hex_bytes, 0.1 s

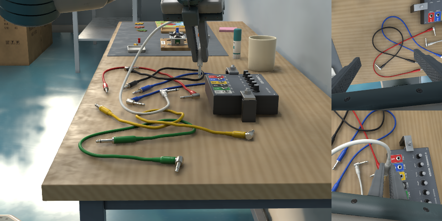R 81 244 1220, 16 85 49, 97 -5 -23, 11. L 47 86 1460, 0 100 0, 2 0 -100, 128. Camera 351, 0 30 96, 100 0 0

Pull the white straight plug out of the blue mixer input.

7C37E08147FA7117E5FFF800800800800800800000
